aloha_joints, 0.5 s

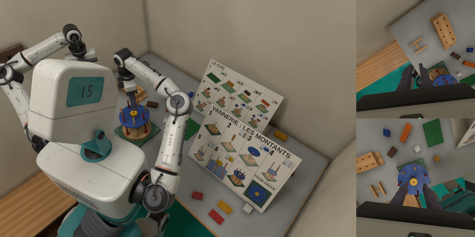R joints 119 -7 -90 68 118 -98 121, 402 100 1002, 0 0 -100, -70 -71 0, 50. L joints 144 58 -120 95 -62 106 -97, 411 353 1032, 0 0 -100, 77 -64 0, 24. Torso joints 238. Base. Camera -184 -427 1812, 57 28 -77, 45 -89 0
[2.519, 1.013, -2.094, 1.657, -1.077, 1.842, -1.686, 0.19, 2.076, -0.120, -1.563, 1.179, 2.063, -1.708, 2.115, 0.39, 0.238, 0.000, 0.000, 0.000]

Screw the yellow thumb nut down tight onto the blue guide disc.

[2.519, 1.014, -2.094, 1.656, -1.078, 1.843, -1.687, 0.19, 2.135, 0.141, -1.543, 1.391, 2.114, -1.766, 2.091, 0.39, 0.237, 0.000, 0.000, 0.000]
